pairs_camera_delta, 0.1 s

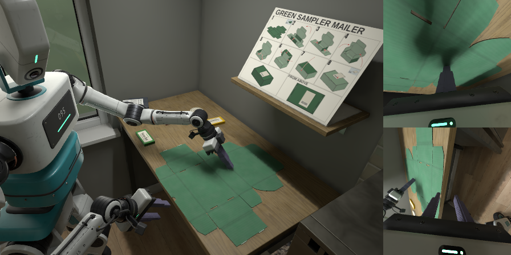R -105 287 886, 46 28 84, -62 78 8, 45. L 166 166 1111, 53 78 32, 31 -53 79, 0. Base. Camera 775, 2 -83 -56

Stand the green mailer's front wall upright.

R: position x=+0 y=+0 z=+0 | L: position x=-23 y=+16 z=-11 rotation rx=-0.2 ry=-0.5 rz=+1.1 | base forward=+0 left=+0 turn_left=+0.0
